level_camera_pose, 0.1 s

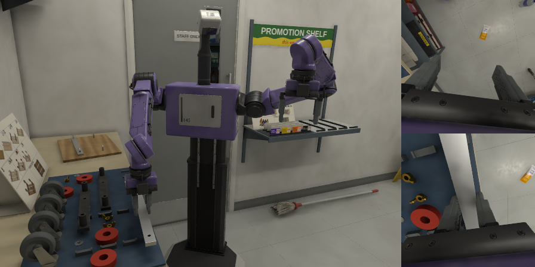R -181 490 803, 0 100 0, 95 0 32, 30. L 314 193 868, 0 100 0, 98 0 -22, 94. Base. Camera 550, 0 27 96, 100 -2 0
R455623451500600500595500532030 L578548467500600500598500478094 B500500500

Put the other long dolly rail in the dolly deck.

R449611456500600500598500522020 L579548467500600500597500478094
